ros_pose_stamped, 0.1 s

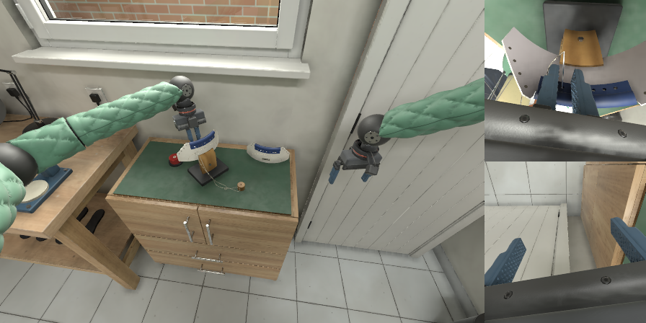R 589 -420 166, 0 0 -100, 0 100 0, 110. L 815 121 187, -21 -10 -97, 43 -90 0, 17. Base. Camera 146 -10 724, 71 -6 -70, -9 -100 0
right_pose: {position: {x: 0.5885, y: -0.4199, z: 0.1656}, orientation: {x: 0.000, y: -1.000, z: -0.002, w: 0.001}}
right_gripper: {position: 0.1100}
left_pose: {position: {x: 0.8146, y: 0.1211, z: 0.1867}, orientation: {x: 0.968, y: 0.221, z: -0.113, w: 0.027}}
left_gripper: {position: 0.0175}
base: {forward: 0.0000, left: 0.0000, turn_left: 0.000}

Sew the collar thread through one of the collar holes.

right_pose: {position: {x: 0.5887, y: -0.4197, z: 0.1655}, orientation: {x: 0.000, y: -1.000, z: -0.002, w: 0.001}}
left_pose: {position: {x: 0.8262, y: 0.1299, z: 0.1764}, orientation: {x: 0.957, y: 0.251, z: -0.140, w: 0.037}}
